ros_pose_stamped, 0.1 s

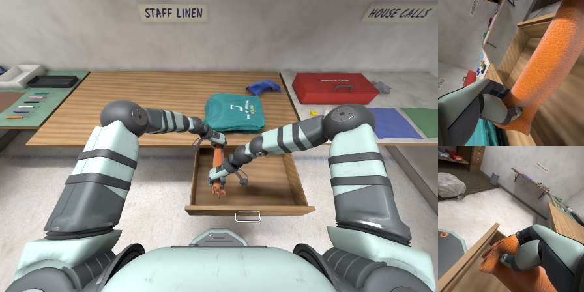R 351 9 863, -30 1 -95, 3 100 0, 12, tips 13 27 104, 18 52 106, 3 51 105, -10 48 102. L 559 2 862, 18 0 -98, 4 100 0, 12, tips 15 -29 104, 19 -54 105, 3 -53 105, -11 -50 102. Base. Head 0 55. Camera 128 0 1488, 57 0 -82, 0 -100 0
right_pose: {position: {x: 0.3506, y: 0.0089, z: 0.8631}, orientation: {x: -0.016, y: -0.988, z: -0.004, w: 0.150}}
right_gripper: {position: 0.0119}
right_thumb: {thumb_x: 0.0133, thumb_y: 0.0268, thumb_z: 0.1041}
right_index: {index_x: 0.0183, index_y: 0.0518, index_z: 0.1058}
right_middle: {middle_x: 0.0034, middle_y: 0.0508, middle_z: 0.1050}
right_ring: {ring_x: -0.0102, ring_y: 0.0483, ring_z: 0.1024}
left_pose: {position: {x: 0.5591, y: 0.0024, z: 0.8621}, orientation: {x: 0.019, y: 0.996, z: -0.001, w: 0.091}}
left_gripper: {position: 0.0116}
left_thumb: {thumb_x: 0.0146, thumb_y: -0.0290, thumb_z: 0.1036}
left_index: {index_x: 0.0189, index_y: -0.0537, index_z: 0.1052}
left_middle: {middle_x: 0.0031, middle_y: -0.0526, middle_z: 0.1047}
left_ring: {ring_x: -0.0107, ring_y: -0.0497, ring_z: 0.1017}
base: {forward: 0.0000, left: 0.0000, turn_left: 0.000}
head: {pan: 0.000, tilt: 0.960}

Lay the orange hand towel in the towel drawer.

right_pose: {position: {x: 0.3497, y: 0.0087, z: 0.8385}, orientation: {x: -0.017, y: -0.988, z: -0.004, w: 0.150}}
right_gripper: {position: 0.0000}
right_thumb: {thumb_x: 0.0160, thumb_y: 0.0558, thumb_z: 0.0910}
right_index: {index_x: 0.0168, index_y: 0.0334, index_z: 0.0983}
right_middle: {middle_x: 0.0039, middle_y: 0.0418, middle_z: 0.1009}
right_ring: {ring_x: -0.0098, ring_y: 0.0440, ring_z: 0.1009}
left_pose: {position: {x: 0.5593, y: 0.0022, z: 0.8372}, orientation: {x: 0.018, y: 0.996, z: 0.000, w: 0.091}}
left_gripper: {position: 0.0000}
left_thumb: {thumb_x: 0.0161, thumb_y: -0.0550, thumb_z: 0.0914}
left_index: {index_x: 0.0171, index_y: -0.0361, index_z: 0.0982}
left_middle: {middle_x: 0.0036, middle_y: -0.0456, middle_z: 0.1018}
left_ring: {ring_x: -0.0103, ring_y: -0.0465, ring_z: 0.1003}
base: {forward: 0.0001, left: 0.0002, turn_left: 0.000}
head: {pan: 0.000, tilt: 0.957}
